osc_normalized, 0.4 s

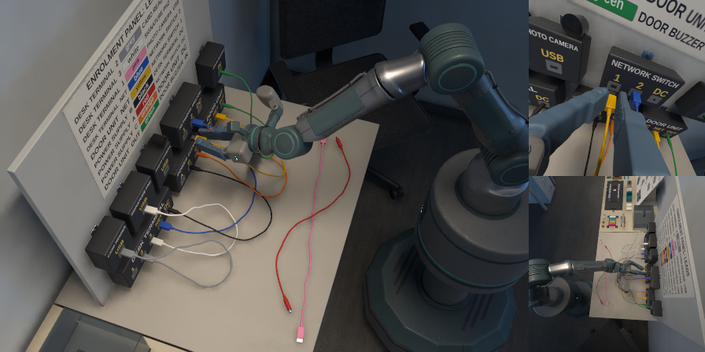R 701 347 186, 93 13 -35, 17 -98 7, 15. Base. Camera 117 1003 1254, 30 -48 -82, -86 -52 -1

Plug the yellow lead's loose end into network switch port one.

[0.029, 0.002, 0.002, -0.020, 0.046, -0.021, 1.00, 0.000, 0.000, 0.000]
